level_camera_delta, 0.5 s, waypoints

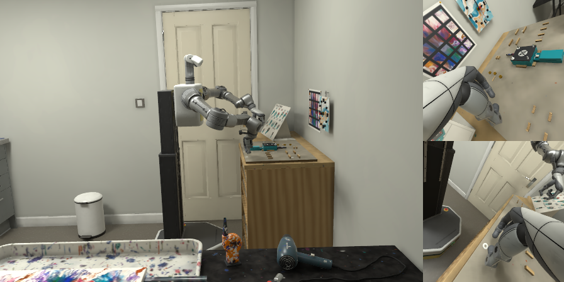R 212 513 2281, -1 100 5, -15 -5 99, 9, tips 17 33 122, 18 69 123, 7 47 80, -11 43 71. L 344 413 2732, 0 100 0, -80 0 60, 6, tips 17 -35 122, 18 -67 124, 6 -47 80, -11 -43 71. Base. Camera 1437, -1 18 98, 100 4 0

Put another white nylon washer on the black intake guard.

R498524500500500500499t500500499i500500500m500500499r500500500 L500500500500500500499t500500500i500500500m500500500r500500500 B500500500
